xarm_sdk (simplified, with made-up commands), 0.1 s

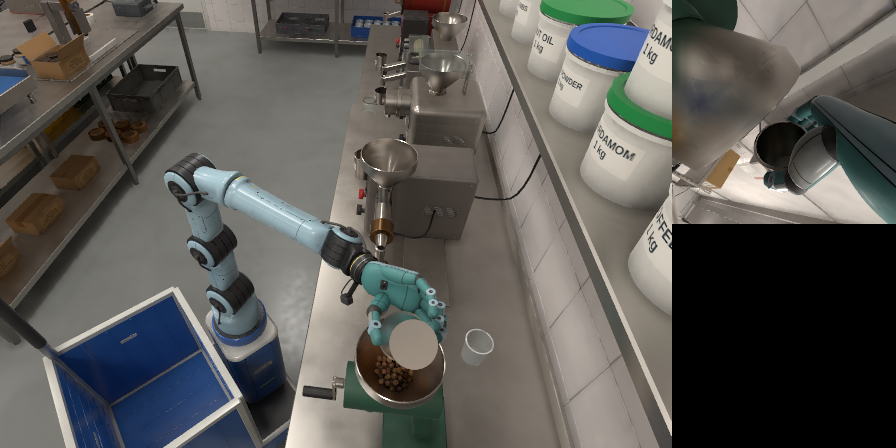R 352 -650 474, -64 -72 27, 73 -68 -5, 70, tips 19 11 148, 25 98 149, 4 100 149, -15 95 145, -33 94 130. Camera 59 -835 1084, 43 55 -71, 79 -61 0
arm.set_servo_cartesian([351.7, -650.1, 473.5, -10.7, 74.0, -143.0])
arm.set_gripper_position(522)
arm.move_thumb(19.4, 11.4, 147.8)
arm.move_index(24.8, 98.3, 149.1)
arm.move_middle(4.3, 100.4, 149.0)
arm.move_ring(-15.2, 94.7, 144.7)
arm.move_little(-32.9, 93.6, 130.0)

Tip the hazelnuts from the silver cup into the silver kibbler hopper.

arm.set_servo_cartesian([354.8, -646.5, 478.6, -21.4, 65.6, -155.1])
arm.set_gripper_position(413)
arm.move_thumb(20.9, 50.1, 140.7)
arm.move_index(24.2, 77.1, 146.2)
arm.move_middle(4.7, 88.3, 147.0)
arm.move_ring(-15.0, 91.0, 144.4)
arm.move_little(-32.9, 93.5, 130.0)
